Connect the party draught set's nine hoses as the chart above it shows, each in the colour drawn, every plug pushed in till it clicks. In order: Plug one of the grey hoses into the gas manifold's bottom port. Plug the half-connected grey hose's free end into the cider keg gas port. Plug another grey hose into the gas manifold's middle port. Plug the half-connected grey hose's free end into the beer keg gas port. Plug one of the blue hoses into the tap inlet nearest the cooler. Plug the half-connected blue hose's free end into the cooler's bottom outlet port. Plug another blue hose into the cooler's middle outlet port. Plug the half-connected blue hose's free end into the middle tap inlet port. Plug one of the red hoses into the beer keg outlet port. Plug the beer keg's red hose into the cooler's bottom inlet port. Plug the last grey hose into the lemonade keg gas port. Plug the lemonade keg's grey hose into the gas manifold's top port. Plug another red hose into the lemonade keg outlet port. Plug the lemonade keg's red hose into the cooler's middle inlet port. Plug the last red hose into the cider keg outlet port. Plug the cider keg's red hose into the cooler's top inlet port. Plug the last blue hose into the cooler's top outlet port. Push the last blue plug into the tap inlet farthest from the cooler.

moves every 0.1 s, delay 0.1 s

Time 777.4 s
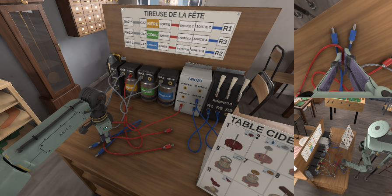C539 R451632337500600500436500577005e415582255

hold
hold
hold
hold
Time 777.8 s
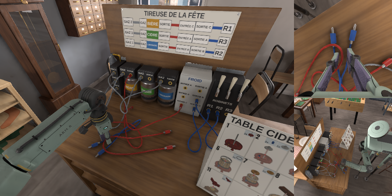C539 R451632337500600500436500577030e415582255

hold
hold
R500487500
R504475501
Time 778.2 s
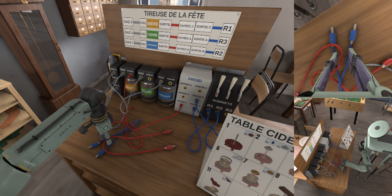C539 R451630337500600500436500577030e415581255

R520469504500501500500
R538473508500502499500e504482524
R554483511501504498500e507487534
R560494512502506498500e509494538
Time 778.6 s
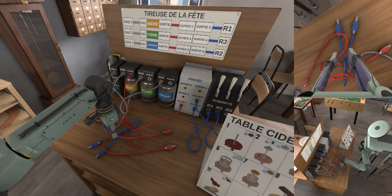C539 R465620340501600501439500579030e417575264

R563500512502508497500e512499542
R563501512502509496500e514499542
R563501512502510495500
R564502512503511495500
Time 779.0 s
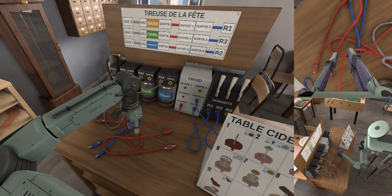C539 R491619345506600503449500586030e422574282

R564502513503513494500
R562502513503514494500e524504541
R553505511503513494500
R542509509502511495500
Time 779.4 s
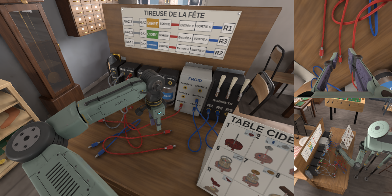C539 R516620350514599505466500594030e432576299

R525513506501507496500
R511514503501503498500
R502510501501501499500
hold
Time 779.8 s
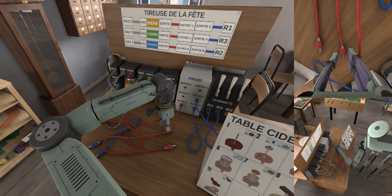C539 R523625351517598505472500596030e435580303

hold
R499500500
hold
hold
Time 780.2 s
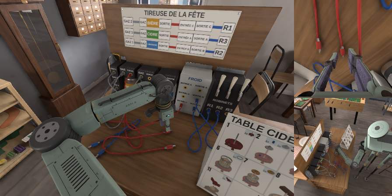C539 R522625351517598505472500596030e435580303

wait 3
R500502499499497504500
R501505499498495507500
R501510499497494508500
R500514499497495507500
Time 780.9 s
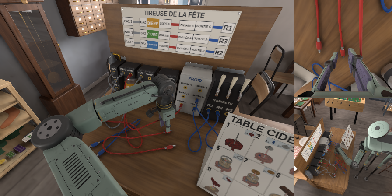C539 R522626351512599504469500595030e437578305

R500516499e506497506
R500516500500499502500e503502503
R500513500e501504501
R501509500
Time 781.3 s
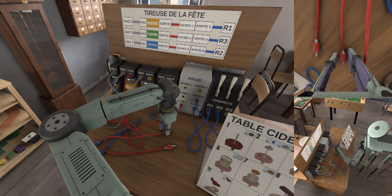C539 R522634351505600502464500593030e439579308

R500505500
hold
hold
hold
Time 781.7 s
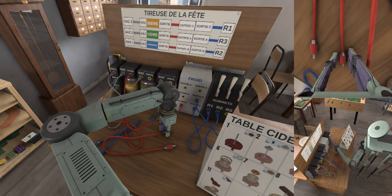C539 R523635351505600502464500593030e439579308

R500500500500500500470
hold
hold
hold
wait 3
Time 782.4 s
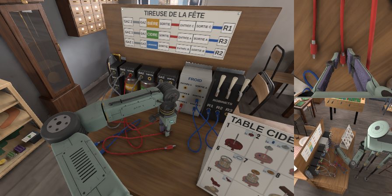C539 R523635351505600502464500593016e439579308

hold
hold
hold
hold
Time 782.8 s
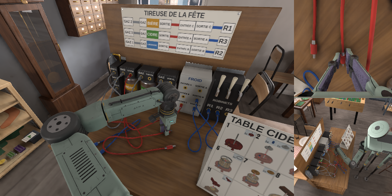C539 R523635351505600502464500593015e439579308

hold
R500485500
R500469502500498499500
R500453512500490498500e504477502
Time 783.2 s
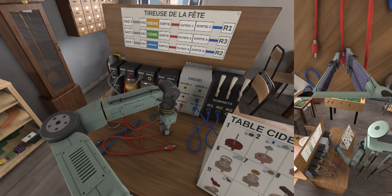C539 R523629351506600503463500593015e439577307

R499446524501481497500e508471504
R500443535502473496500e510469505
R500446539504468496500e513471506
R501446543505465496500e516469507
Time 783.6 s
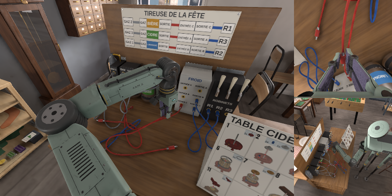C539 R522606364509599508433500575015e443565309

R502451543505467496500e519470508
R504461543505472497500e523474511
R506475540504479498500e524482513
R508490533503487499500
